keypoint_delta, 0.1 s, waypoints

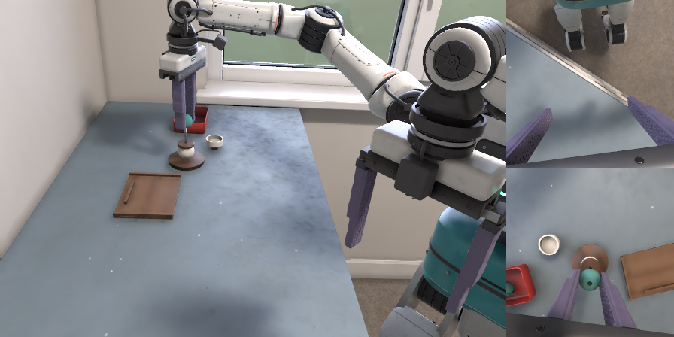R -136 441 948, 0 100 0, -36 0 -93, 33. L 201 362 394, 0 100 0, 68 0 -73, 128. Base. Camera 555, 3 51 86, 100 -6 0

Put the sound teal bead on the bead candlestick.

R501516499488500471511500532 L500500500 B501500500
